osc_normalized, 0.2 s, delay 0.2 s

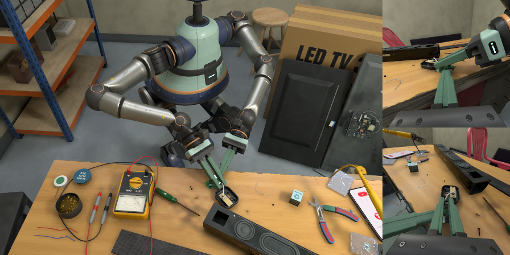R 570 -369 752, 88 -4 -47, -5 -100 0, 11. L 538 -333 742, 37 -91 -19, -93 -38 1, 0. Camera 868 -744 1521, -51 44 -74, 65 76 0

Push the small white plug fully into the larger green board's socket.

[-0.003, 0.004, -0.008, 0.000, 0.008, 0.001, 0.82, 0.000, 0.000, 0.000, 0.000, 0.000, 0.000, 0.97]
